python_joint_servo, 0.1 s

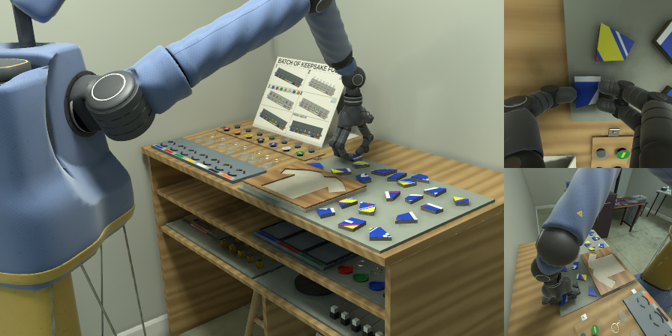R joints -55 141 19 81 -47 34 -20, 839 -578 879, -3 2 -100, -84 54 4, 30, tips 0 -29 159, 15 24 160, -15 24 160. Torso joints 629. Base. Camera -1140 -1144 1579, 85 40 -33, 41 -91 -7
arm.servo_j([-0.967, 2.457, 0.338, 1.418, -0.826, 0.593, -0.347])
arm.gripper.move(0.030)
arm.move_thumb(0.000, -0.029, 0.159)
arm.move_index(0.015, 0.024, 0.160)
arm.move_middle(-0.015, 0.024, 0.160)
torso.move(0.629)
base.move(0.000, 0.000, 0.000)

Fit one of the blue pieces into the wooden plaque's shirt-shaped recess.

arm.servo_j([-0.968, 2.457, 0.338, 1.417, -0.826, 0.593, -0.347])
arm.gripper.move(0.015)
arm.move_thumb(0.000, -0.024, 0.157)
arm.move_index(0.015, 0.020, 0.159)
arm.move_middle(-0.015, 0.021, 0.159)
